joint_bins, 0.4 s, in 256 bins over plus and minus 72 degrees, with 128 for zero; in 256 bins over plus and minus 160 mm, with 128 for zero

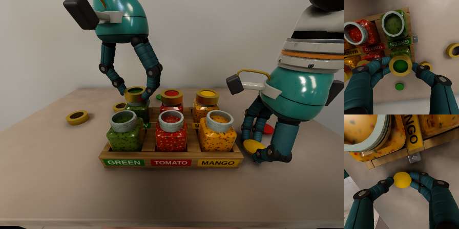R joints 98 61 -103 126 84 -63 101, 346 -165 16, 1 -1 -100, 96 -29 1, 32, tips 0 -25 145, 12 24 146, -12 25 146. L joints 100 49 -86 104 -81 77 150, 429 80 98, -1 -2 -100, 24 97 -2, 40, tips 0 28 145, 12 -29 147, -12 -29 146. Torso joints 482. Base. Head 0 35. Camera 196 0 195, 82 0 -57, 0 -100 0

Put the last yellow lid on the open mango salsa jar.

128 128 128 128 128 128 128 35 128 127 129 128 129 129 128 129 128 126 127 131 126 128 131 42 51 128 128 128 128 128 128 128 128 128 128 128 128 128 128 128
